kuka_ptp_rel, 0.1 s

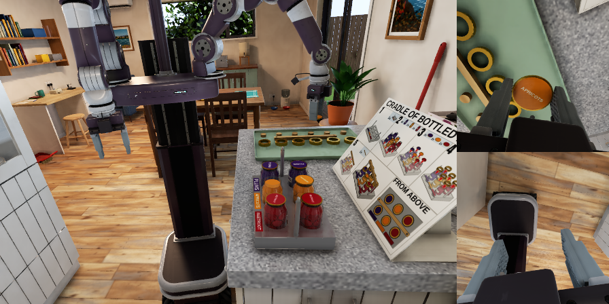R joints -10 23 33 111 0 14 -3, 362 -136 174, -1 0 -100, 23 -97 0, 68. L joints 70 35 29 85 -1 30 -22, 205 586 178, -1 2 -100, 73 -69 -2, 49. Torso joints 942. Base. Camera 1096 170 480, -90 6 -43, 10 99 -6

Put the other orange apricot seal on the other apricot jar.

L: PTP_REL {A1 -3.31, A2 -1.03, A3 0.63, A4 1.29, A5 0.01, A6 -0.98, A7 5.28}
L: GRIP(45.6)
